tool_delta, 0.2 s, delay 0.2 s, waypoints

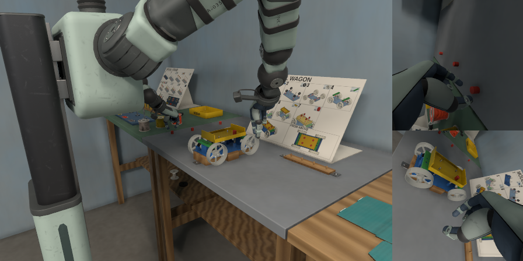R 167 232 739, -1 100 0, 1 0 100, 13, tips 12 21 105, 13 57 105, 5 37 62, -9 34 55. L -130 338 1220, -8 93 37, -95 3 -31, 13, tips 13 -21 104, 13 -58 105, 5 -36 62, -9 -34 56. Base. Camera 374, -1 28 96, 100 4 0

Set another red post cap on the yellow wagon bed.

R500500500500499501499t500500500i500499500m500500500r500500499 L505501512500501501499t500500500i500500500m499499500r500501499 B500500500
